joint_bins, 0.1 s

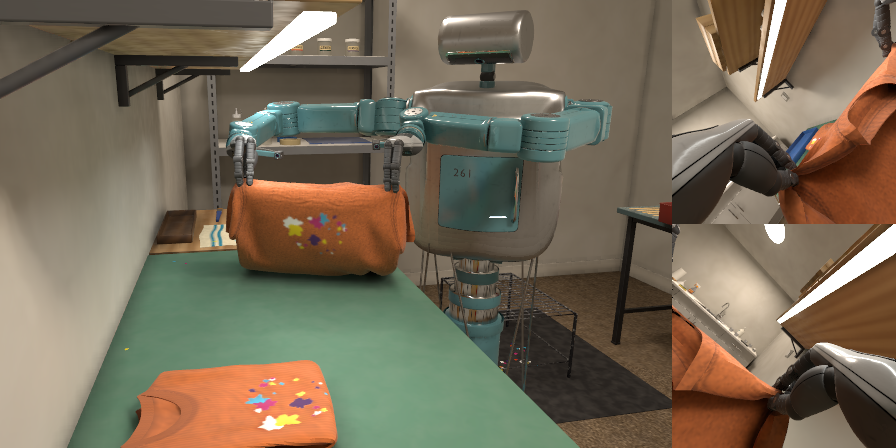R joints 112 93 -108 101 -12 16 98, 562 -435 237, 64 28 -72, 66 29 70, 0, tips 17 36 125, 23 51 126, 3 49 125. L joints 96 -17 -88 95 17 -112 95, 482 -156 228, 54 1 -84, -84 -1 -54, 0, tips 15 -37 125, 21 -52 126, 5 -49 125. Torso joints 244. Base. Camera 1537 58 414, -93 -29 -24, -30 95 0

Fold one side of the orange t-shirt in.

126 125 129 126 124 128 133 0 128 128 128 128 128 128 128 128 128 127 129 129 127 129 130 127 0 128 128 128 128 128 128 128 128 128 128 128 128 128
